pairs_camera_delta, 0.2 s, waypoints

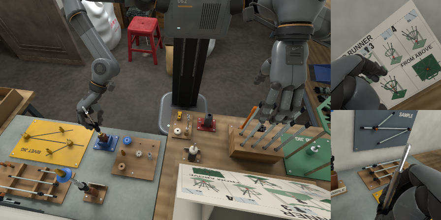R -278 56 715, 15 84 52, -89 34 -30, 18, tips 17 30 123, 25 65 124, 6 64 124, -13 42 56. L 239 -28 444, 1 58 82, 8 -81 57, 96, tips 17 13 122, 29 -106 123, 6 -107 125, -18 -107 121. Base. Camera 778, -1 -58 -82

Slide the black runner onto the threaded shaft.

R: position x=+0 y=+12 z=+17 rotation rx=-0.2 ry=+0.0 rz=+0.0 grip=-15 thumb thumb_x=+1 thumb_y=+12 thumb_z=-3 index index_x=-1 index_y=-7 index_z=-2 middle middle_x=+0 middle_y=-4 middle_z=-1 ring ring_x=+0 ring_y=+0 ring_z=+0 | L: position x=+0 y=+0 z=+0 | base forward=+0 left=+0 turn_left=+0.0
